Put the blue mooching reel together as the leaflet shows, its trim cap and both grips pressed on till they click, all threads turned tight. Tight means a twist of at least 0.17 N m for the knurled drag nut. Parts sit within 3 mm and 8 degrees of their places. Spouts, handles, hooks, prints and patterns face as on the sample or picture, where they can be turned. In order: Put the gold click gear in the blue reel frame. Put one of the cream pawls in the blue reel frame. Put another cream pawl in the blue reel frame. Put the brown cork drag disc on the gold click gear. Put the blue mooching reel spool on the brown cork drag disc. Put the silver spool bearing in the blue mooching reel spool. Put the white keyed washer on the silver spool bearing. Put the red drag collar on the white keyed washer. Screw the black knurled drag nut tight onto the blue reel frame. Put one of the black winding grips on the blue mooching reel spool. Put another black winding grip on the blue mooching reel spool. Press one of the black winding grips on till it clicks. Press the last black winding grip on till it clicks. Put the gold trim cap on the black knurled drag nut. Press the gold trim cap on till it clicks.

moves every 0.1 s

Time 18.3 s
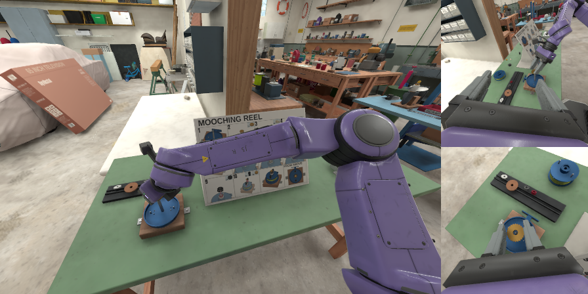C535 R449592317448579533552499585037e560536304 L395544299571532563552536423094e367578199

R500514500
R500519500
R501525500
R501529500
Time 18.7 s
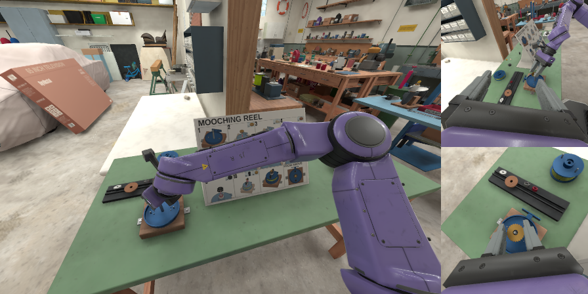C535 R449597317448579533552499585037e559538306 L395544299571532563552536423094e367578199

R501530500
R500527500
R500522500
R500517500
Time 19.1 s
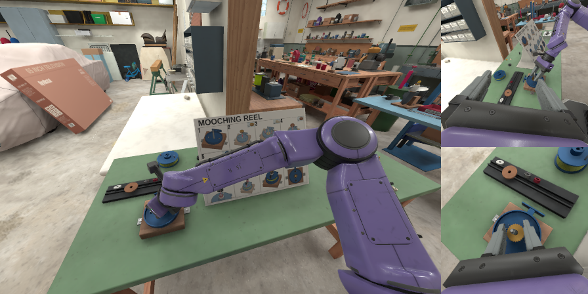C535 R449608317448579532552500585037e558541308 L395544299571532563552536423094e367578199

R500512500
R501507500
R501504500
hold
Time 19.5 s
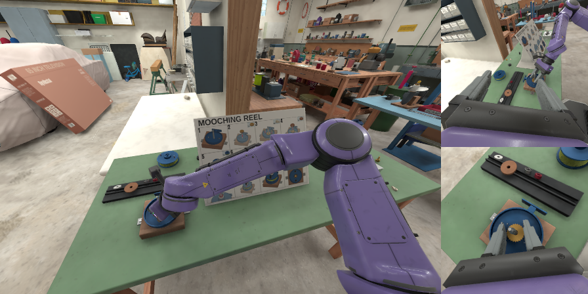C535 R449611317448579532552499585037e557542308 L395544299571532563552536423094e367578199

hold
hold
R500502500499500500510
hold
